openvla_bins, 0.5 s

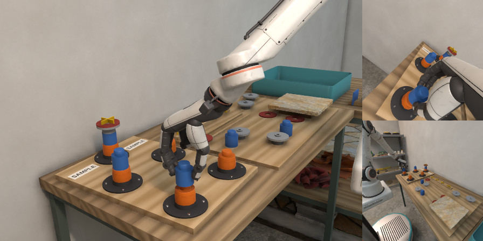R 10 121 890, 3 94 33, -82 -16 55, 38, tips 22 36 176, 33 96 178, 9 94 178, -15 61 79, -31 59 72. Base. Camera 1355, -4 -94 -34

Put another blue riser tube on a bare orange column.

128 133 130 128 128 128 43 128 128 128 128 128 128 128 128 128 128 128 128 128 128 128 128 128 128
